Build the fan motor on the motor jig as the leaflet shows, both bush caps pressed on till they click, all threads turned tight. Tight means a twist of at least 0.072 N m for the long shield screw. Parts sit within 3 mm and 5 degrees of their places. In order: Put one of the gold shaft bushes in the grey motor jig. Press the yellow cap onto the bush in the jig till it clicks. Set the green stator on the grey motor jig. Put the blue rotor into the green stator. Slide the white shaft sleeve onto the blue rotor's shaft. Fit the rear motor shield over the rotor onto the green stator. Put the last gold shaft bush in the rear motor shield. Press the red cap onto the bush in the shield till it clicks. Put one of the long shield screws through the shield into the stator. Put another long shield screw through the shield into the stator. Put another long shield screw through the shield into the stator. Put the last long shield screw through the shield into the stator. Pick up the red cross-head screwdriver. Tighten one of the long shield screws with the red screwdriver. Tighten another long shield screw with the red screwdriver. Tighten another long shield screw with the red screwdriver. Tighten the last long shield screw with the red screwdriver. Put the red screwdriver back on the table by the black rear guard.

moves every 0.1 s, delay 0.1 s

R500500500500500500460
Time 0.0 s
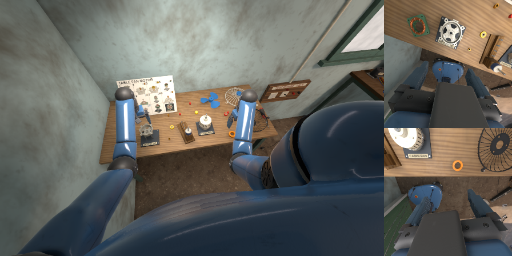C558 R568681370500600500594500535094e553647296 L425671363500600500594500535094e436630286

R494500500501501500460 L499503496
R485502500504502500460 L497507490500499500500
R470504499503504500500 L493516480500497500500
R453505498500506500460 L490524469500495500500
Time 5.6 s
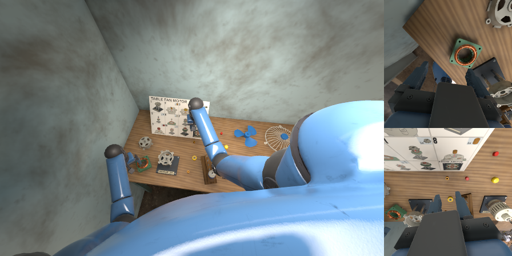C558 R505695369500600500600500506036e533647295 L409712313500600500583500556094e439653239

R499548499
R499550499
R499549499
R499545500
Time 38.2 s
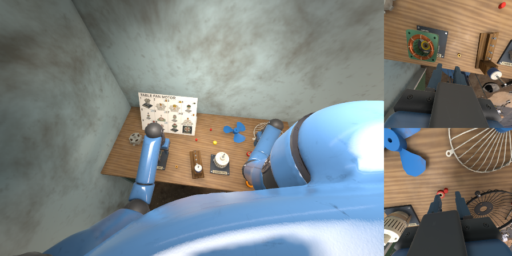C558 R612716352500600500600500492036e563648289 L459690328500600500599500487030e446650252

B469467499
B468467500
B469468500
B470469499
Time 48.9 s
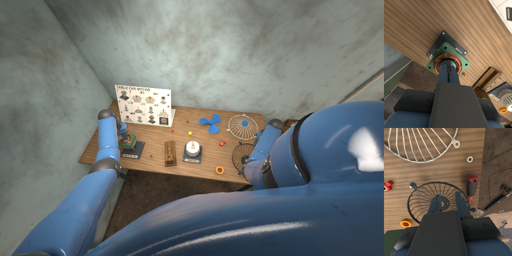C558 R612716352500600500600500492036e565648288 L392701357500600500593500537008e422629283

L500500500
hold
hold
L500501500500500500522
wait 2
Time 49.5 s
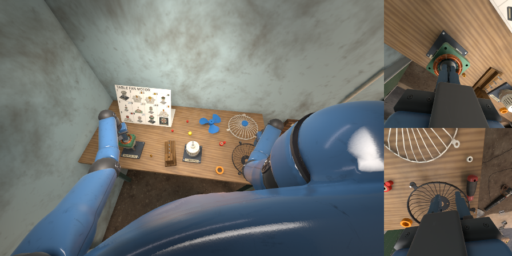C558 R612716352500600500600500492036e565648288 L392702357500600500593500537008e421628284

hold
hold
hold
L500498499
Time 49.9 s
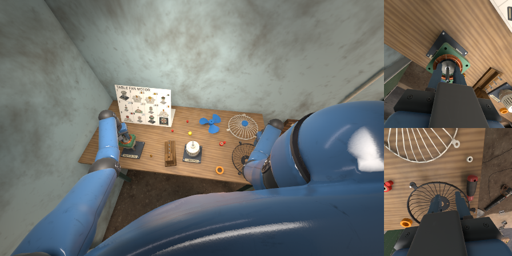C558 R612716352500600500600500492036e565648288 L392702357500600500593500537030e421628284

L500492499
L500484499
L498474496500498500500
L495469491500496500500
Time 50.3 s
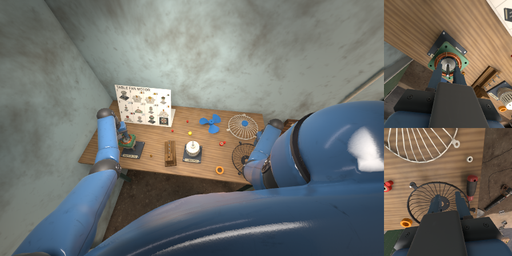C558 R612716352500600500600500492036e565648288 L392699357500600500593500537030e422629283

L487475478500493500500
L479486464500488500540
L473497454500484500540
L469505448500482500540
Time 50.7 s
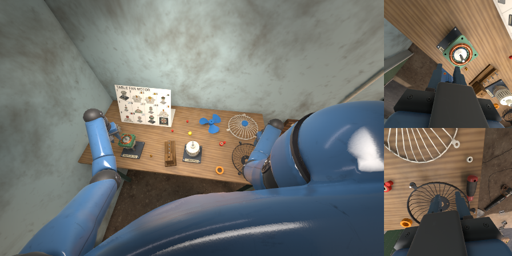C558 R612716352500600500600500492036e565648288 L385688345499600501586500550030e421635275

L468508446499481499540
L469508446499481499540
L469508446500481500540
L469507447500482501539
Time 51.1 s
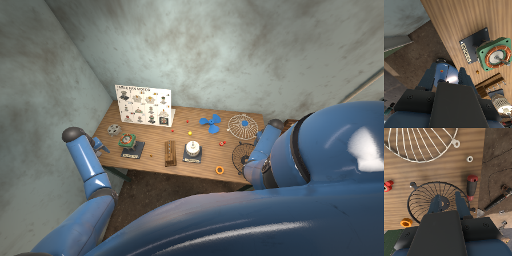C558 R612716352500600500600500492036e565648288 L371691321500600501568499573063e419643260

L470506450499483500500
L472507453499483500500
L479505464500487500500
L487503477500492500500
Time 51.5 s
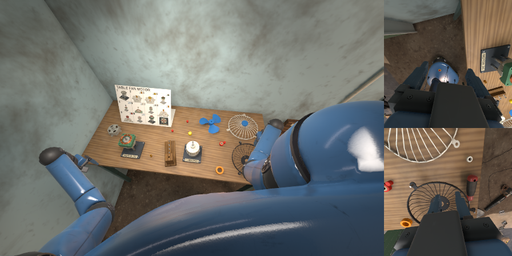C558 R612716352500600500600500492036e565648288 L358694299500600501547499588094e418647249

L494501490
L499500498499499501500
L500500500
hold
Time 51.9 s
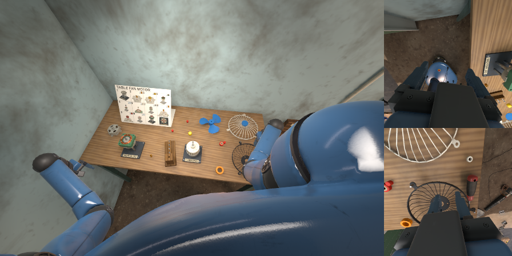C558 R612716352500600500600500492036e565648288 L355695295500600500542500591094e418647246

hold
hold
L499500500
hold
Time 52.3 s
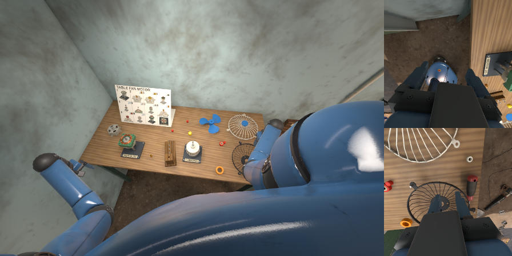C558 R612716352500600500600500492036e565648288 L355695295500600500542500591094e418647246

hold
hold
B502499499
B507497495
B514494491
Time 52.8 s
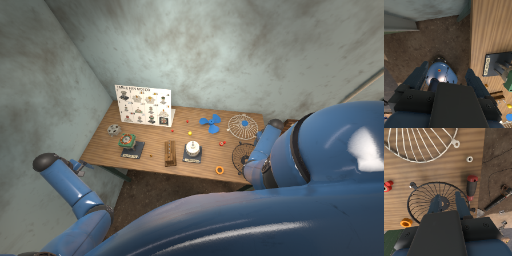C558 R612716352500600500600500492036e565648288 L355695295499600500542500591094e418647247

B520491487
B526489483
B530487480
B533485479
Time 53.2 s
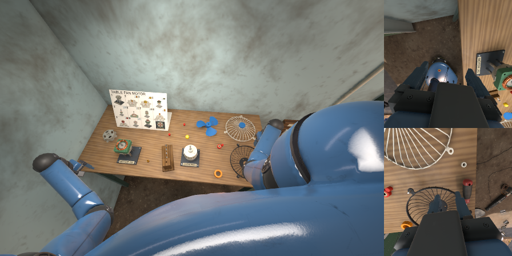C557 R612716353500600500600500492036e565648289 L355695296500600501542500591094e418647247

B533485478
B531486479
B528488481
B524489484
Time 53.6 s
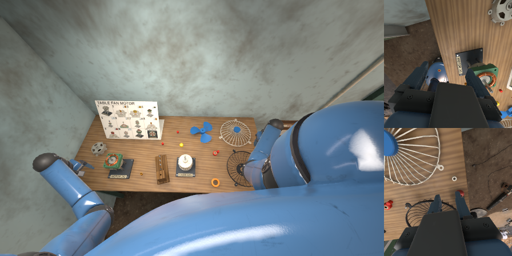C558 R612716352500600500600500492036e566648289 L355695295500600500542500591094e418647248

B519492487
B512495491
B506498496
hold
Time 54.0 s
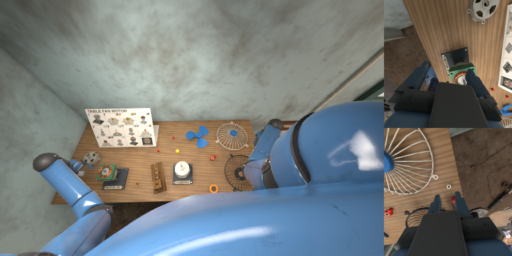C558 R612717351500600499600500492036e565648287 L355695295499600500542500591094e417647245

hold
hold
hold
hold
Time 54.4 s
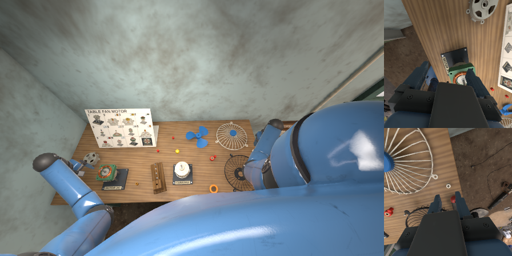C558 R612716352500600500600500492036e565648289 L355695296500600500542500591094e418647247

R500508501
R500516500
R500525498
R500531497
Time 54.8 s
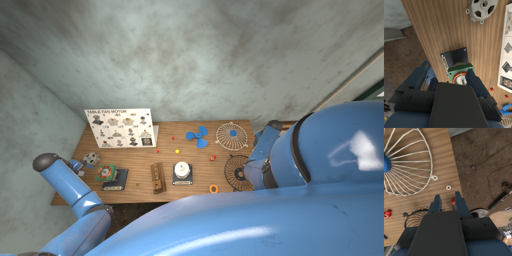C558 R612720352500600499600500492036e565648288 L355695295499600500542500591094e418647246

R500526498
R501516499
R501508500
R500504500
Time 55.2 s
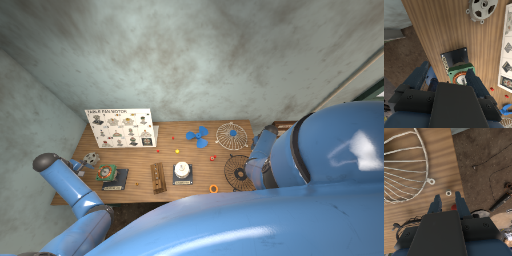C558 R612731351500600500600500492036e567647291 L355695295500600500542500591094e418647246

hold
R500500500
R500500500
hold
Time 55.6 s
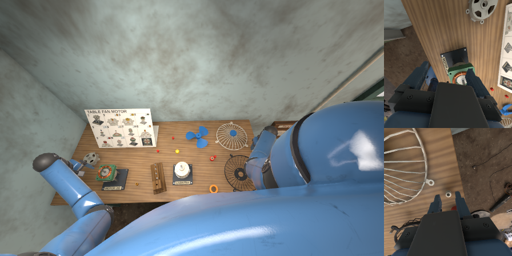C558 R612732351500600500600500492036e567647291 L355695295500600500542500591094e418647246

hold
R500503499500501501500
R500506497
R500510497500501500500
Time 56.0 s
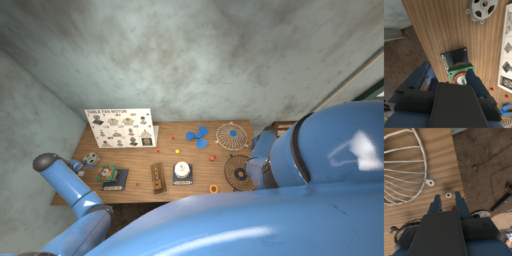C558 R612733351499600500600500492036e568647291 L355695295500600500542500591094e418647246

R499513498500501500464
R500511499
R500508500
R500504500
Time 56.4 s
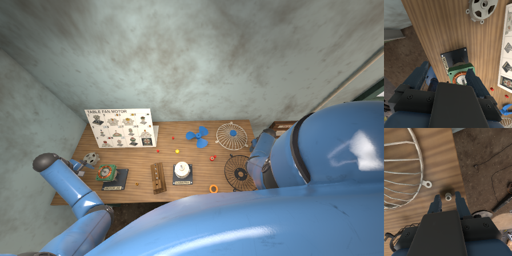C558 R612738350499600500600501491036e569646292 L355695295500600500542500591094e418647246

hold
hold
hold
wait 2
R498494500500499500500
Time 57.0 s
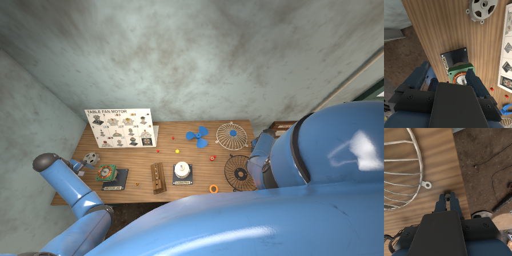C558 R612739350499600500600501491014e569646293 L355695295500600500542500591094e418647246

R492487500500498500500
R479481501500495500500
R465478501500491500500
R452478501500487500500
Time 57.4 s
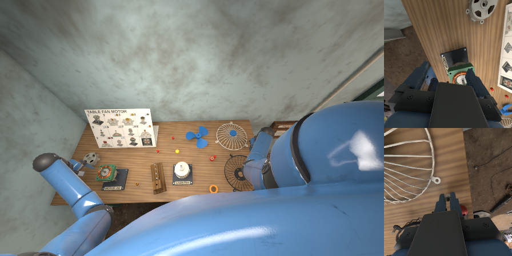C558 R605732351500600500600500497014e564648289 L355695295499600500542500591094e417647246

R443480502500485500500
R439482502500484501500
R439483502500483501500
R439482501500483501500
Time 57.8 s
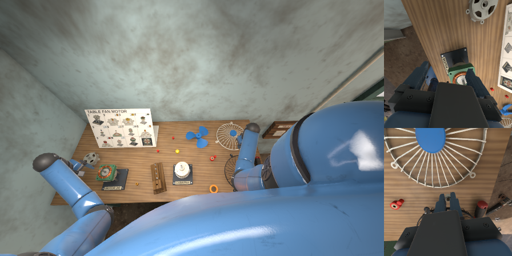C558 R581723352500600500598500520014e553652279 L355695295500600500542500591094e418647246

R439482500500484501500
R439482500500484501500
R439482500500484501500
R439482499500484501500
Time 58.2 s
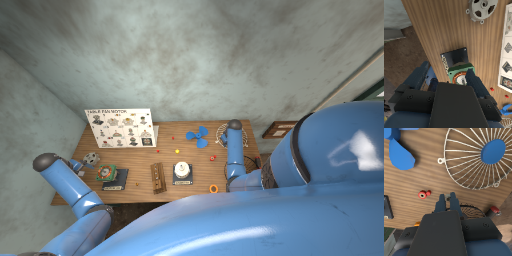C558 R554715352500600500590500543014e547653273 L355695295499600500542500591094e418647246

R438482499500483501500
R439482498500484501500
R439482498500484501500
R439482497499483500500
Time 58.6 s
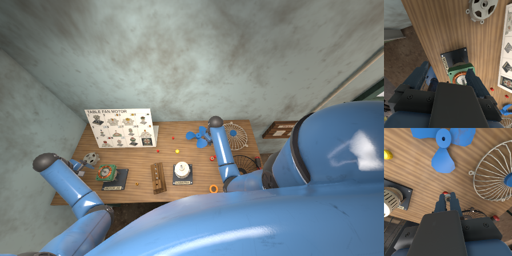C558 R527707351500600501577499564014e544653272 L355695295499600500542500591094e418647246

R439481496499484500500
R438481496500484501500
R438482496500483501500
R439482495500484501500
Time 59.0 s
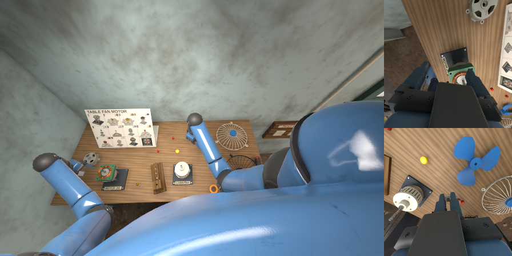C558 R500699350501600501558499581014e538652278 L355695295499600500542500591094e418647246

R439481494499484501500
R439481494499484500500
R440481493500484500500
R442482493500484501500
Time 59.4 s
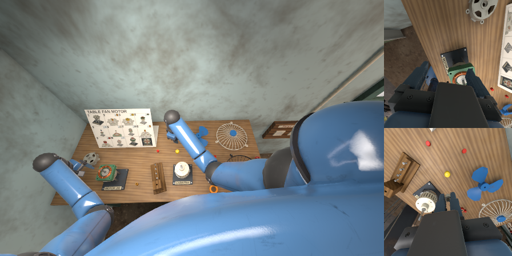C558 R473691347501600500537500593014e526648287 L355695295499600500542500591094e418647246

R448484494500486501500
R461487496500490501500
R475491497500493500500
R488496498
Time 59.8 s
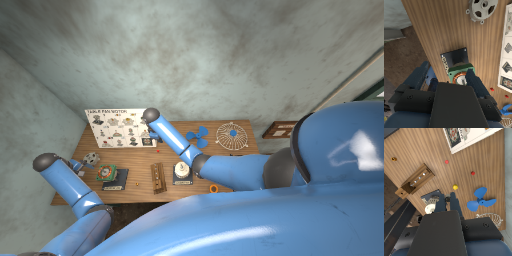C558 R453684345500600500519500598014e513642293 L355695295500600500542500591094e418647246

hold
R501500500500500501500
hold
B500501500
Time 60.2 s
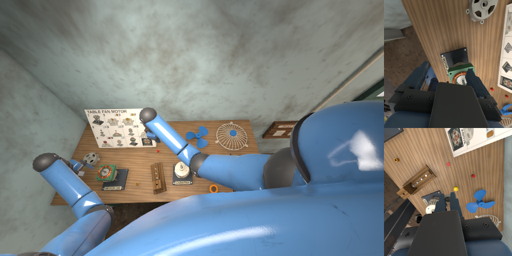C558 R451684344500600500517500599014e510641293 L355695295499600500542500591094e418647246

B500506496
B503516488
B506528480
B508538473
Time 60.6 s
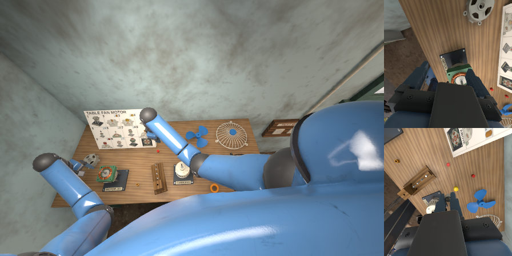C558 R450684344499600500517500599014e509641293 L354694295499600500542500591094e417647246

B509545468
B511550463
B512554461
B512555460
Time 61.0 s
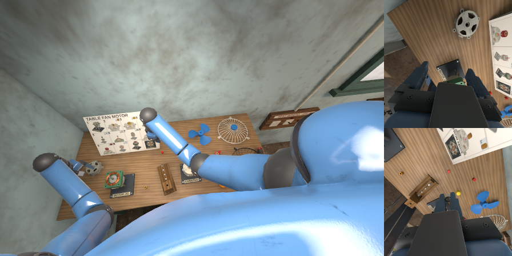C558 R451684345500600500517500599014e513641294 L355695296500600500542500591094e421647246

B511553460
B511549463
B510543468
B508535474
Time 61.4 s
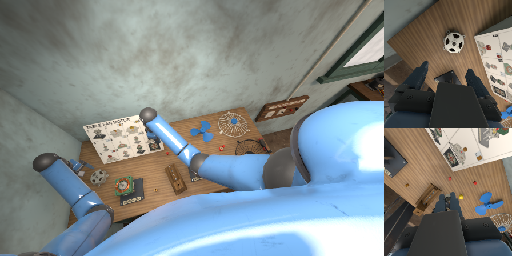C558 R451684345500600500517500599014e511641293 L355695295500600500542500591094e418647247

B505525481
B502515488
hold
hold
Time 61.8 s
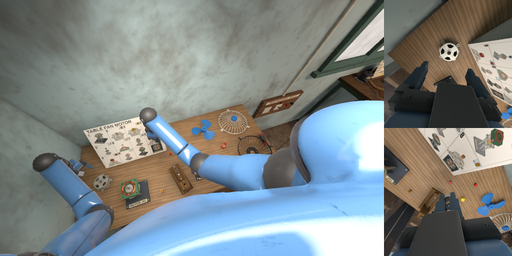C558 R452684344500600500517500599014e512641293 L356696295500600500542500591094e420647246

hold
hold
hold
R497500500
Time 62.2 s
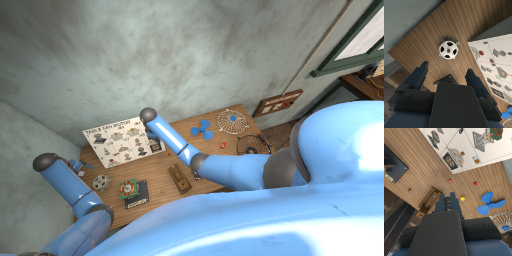C558 R451684344500600500517500599014e509641293 L355694295499600500542500591094e417647246

hold
hold
hold
hold
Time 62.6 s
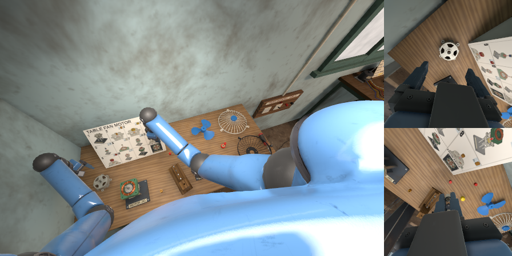C558 R452684344500600500517500599014e511641293 L356695295500600500542500591094e419647246

L501507500
L500518500
L500531500
L500541501
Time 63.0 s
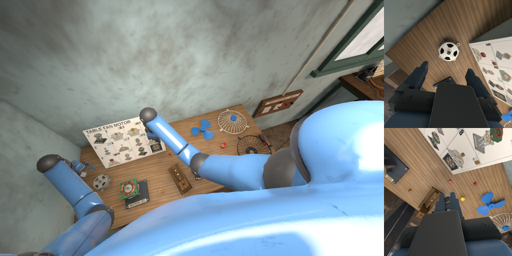C558 R451684344500600500517500599014e510641293 L355700295500600500542500591094e418647246

L501545501
L502542501500501500500
L502530501
L501518500
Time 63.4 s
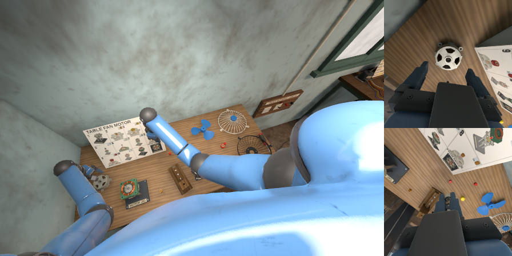C558 R451684344500600500517500599014e511641293 L356720296500600500543500590094e418647247

L500509500
L499504500
hold
L500500500
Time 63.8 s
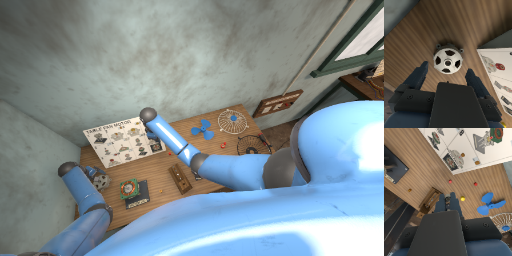C558 R451684344500600500517500599014e511641293 L356723296500600500543500590094e417647247

hold
L501500500
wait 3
L499505500
L499511500
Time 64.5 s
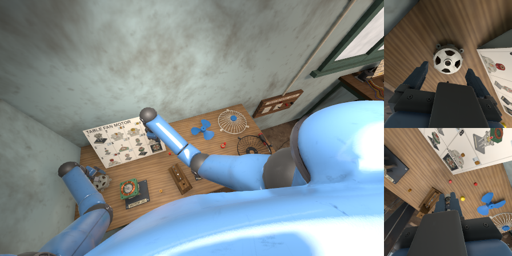C558 R451684344500600500517500599014e511641293 L356724296500600500543500590094e417647247

L499517500
L499522500
L499518500
L500512500
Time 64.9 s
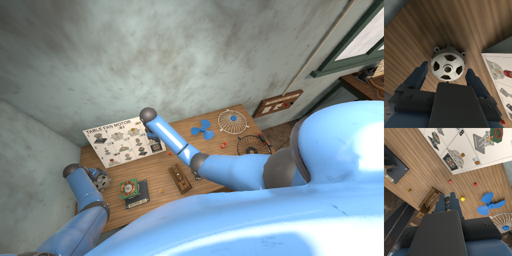C558 R451684344500600500517500599014e511641293 L355732296500600500543500590094e414645249

hold
hold
L500499500
L500500500500500500460
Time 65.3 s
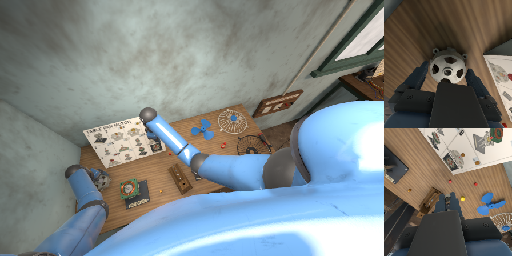C558 R451684344500600500517500599014e511641293 L355734296500600500543500590094e413644250

L500500500500500500460
L500500500500500500460
L500500500500500500460
L500500500500500500490
L500500500500500500490
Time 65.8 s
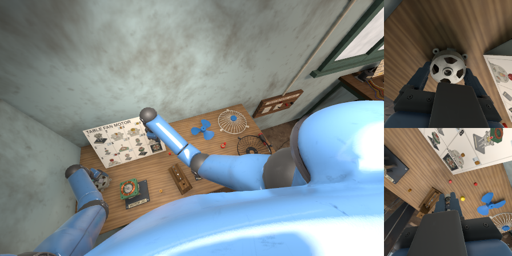C558 R451684344500600500517500599014e510641293 L355734296500600500543500590084e413644250

L500500500500500500490
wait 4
L502493500
L505484501501501500500
L513473502501504500500
L523464503501506501500
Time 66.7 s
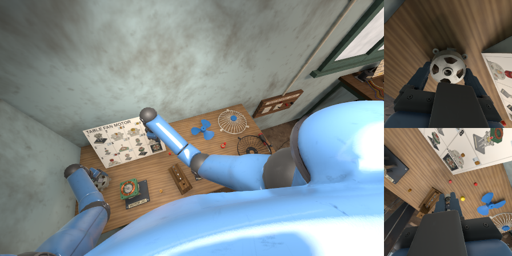C558 R451684344500600500517500599014e511641293 L356731296500600501543500590084e416646249

L533459505502507501500
L539458506502509501500
L541458507502510501500
L541458507503510501500
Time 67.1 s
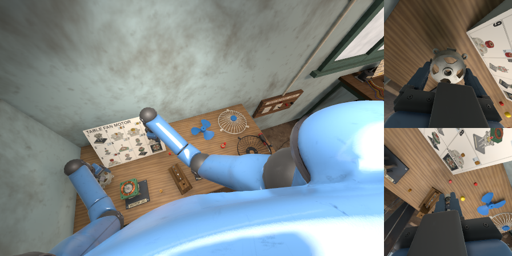C558 R451684344500600500517500599014e511641293 L367716298498600503552498586084e428651241

L541458507503510502500
L541458507502510502500
L540460506502510501500
L537463506502509501500
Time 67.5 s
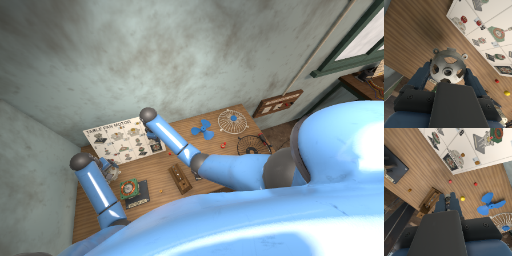C558 R451684344500600500517500599014e511641293 L388695301495600508566497575084e438653235

L527472505501507501500
L518482503501505501500
L509491502
hold
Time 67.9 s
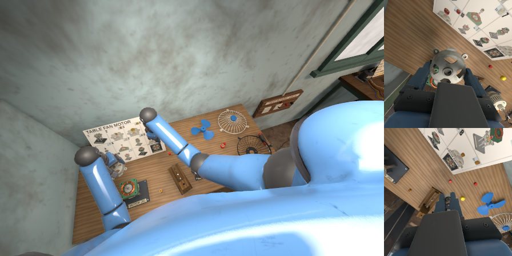C558 R451684344500600500517500599014e510641293 L400682303494599511574497567084e440654233

hold
hold
B500500501
B497501508
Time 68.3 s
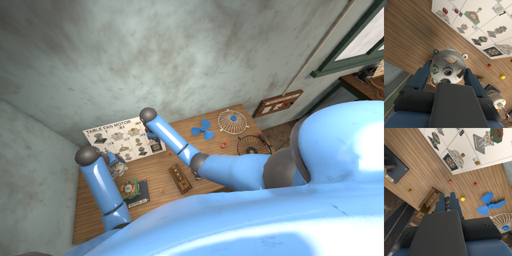C558 R451684344500600500517500599014e511641293 L401682304494599511574497567084e441654233

B491502522
B485503538
B480504551
B476505560
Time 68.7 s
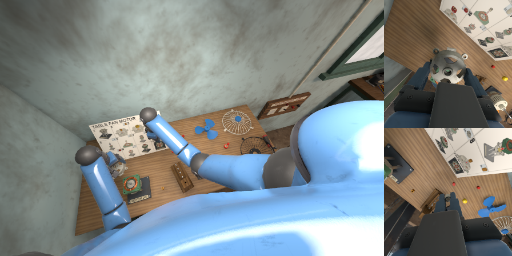C558 R451684344500600500517500599014e510641291 L400682303494599510574497567084e440653231

B474506565
B473505567
B474505566
B477504561
